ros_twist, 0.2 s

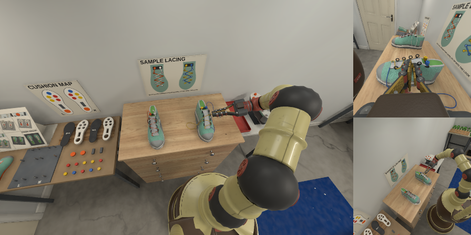R 497 -132 1073, 14 92 -36, 97 -6 23, 3. Camera 44 185 1728, 57 -9 -82, -16 -99 0

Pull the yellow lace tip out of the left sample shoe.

twist: {linear: {x: 0.001, y: -0.068, z: 0.011}, angular: {x: 0.00, y: 0.00, z: 0.00}}
gripper: {position: 0.000}
